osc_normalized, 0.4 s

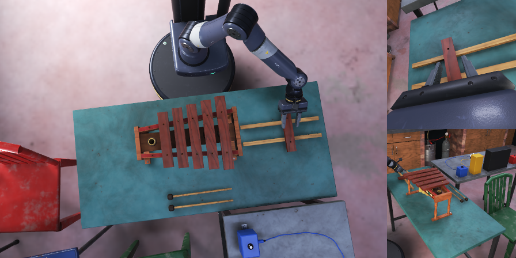R 514 377 76, 76 0 -65, -1 -100 0, 50. Base. Camera 614 -73 1306, -11 2 -99, 12 99 0

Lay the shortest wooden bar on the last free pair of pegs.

[0.002, 0.047, -0.031, 0.000, 0.000, 0.000, 0.10, 0.000, 0.000, 0.000]
